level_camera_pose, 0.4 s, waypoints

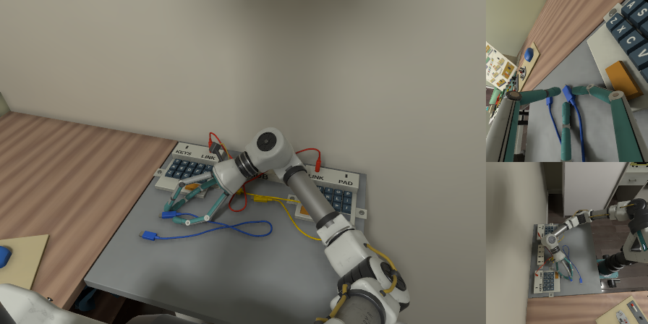R -182 657 556, -83 52 -21, 50 86 12, 25, tips 0 -20 200, 17 7 199, -17 7 199. Base. Camera 673, -1 67 75, 100 2 0
R454664389417552479550586512025t500500500i500500500m500500500 B500500500

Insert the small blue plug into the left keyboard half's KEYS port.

R454665389417551479550586511000t500506500i492498498m507498498
